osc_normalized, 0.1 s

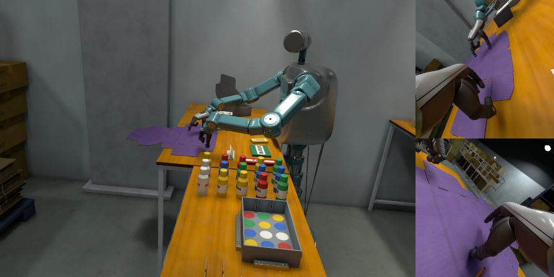R 622 -24 32, 27 19 -94, 77 55 33, 50, tips 15 3 124, 15 92 126, 6 44 74. L 542 229 36, 7 -11 -99, -50 86 -13, 15, tips 18 -25 107, 17 -68 108, 6 -43 74. Base. Camera 419 1821 658, 6 -94 -34, -99 -9 6

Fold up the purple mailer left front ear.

[0.000, 0.000, 0.000, 0.000, 0.000, 0.000, -0.06, 0.000, 0.000, 0.000, 0.000, 0.000, 0.000, 0.000, 0.000, 0.000, -0.001, -0.001, -0.055, 0.000, 0.000, 0.000, 0.68, 0.000, 0.000, 0.000, 0.000, 0.000, 0.000, 0.000, 0.000, 0.000, 0.000, 0.000, 0.000]
